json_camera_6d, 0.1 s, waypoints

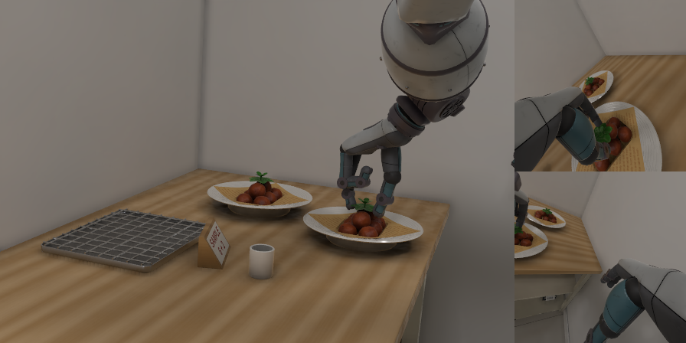R 559 -8 1317, -6 97 22, -50 -22 84, 119, tips 21 -14 152, 30 130 154, 6 130 155. L 192 56 1247, -8 97 22, 77 20 -60, 22, tips 21 -28 153, 23 -85 155, 9 -54 85. Base. Camera 384, 6 -97 -22
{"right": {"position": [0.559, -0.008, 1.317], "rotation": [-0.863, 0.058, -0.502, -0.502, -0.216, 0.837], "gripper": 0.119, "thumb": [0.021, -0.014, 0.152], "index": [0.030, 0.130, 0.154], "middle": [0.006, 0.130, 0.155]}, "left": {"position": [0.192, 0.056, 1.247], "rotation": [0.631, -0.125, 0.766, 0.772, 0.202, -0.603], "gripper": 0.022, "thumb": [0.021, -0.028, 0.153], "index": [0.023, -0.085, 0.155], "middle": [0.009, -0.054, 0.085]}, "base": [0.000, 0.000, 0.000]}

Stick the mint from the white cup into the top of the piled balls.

{"right": {"position": [0.559, -0.008, 1.317], "rotation": [-0.863, 0.058, -0.502, -0.502, -0.216, 0.837], "gripper": 0.119, "thumb": [0.021, -0.014, 0.152], "index": [0.030, 0.130, 0.154], "middle": [0.006, 0.130, 0.155]}, "left": {"position": [0.192, 0.056, 1.247], "rotation": [0.631, -0.125, 0.766, 0.772, 0.202, -0.603], "gripper": 0.008, "thumb": [0.022, -0.032, 0.152], "index": [0.023, -0.081, 0.154], "middle": [0.009, -0.055, 0.085]}, "base": [0.000, 0.000, 0.000]}
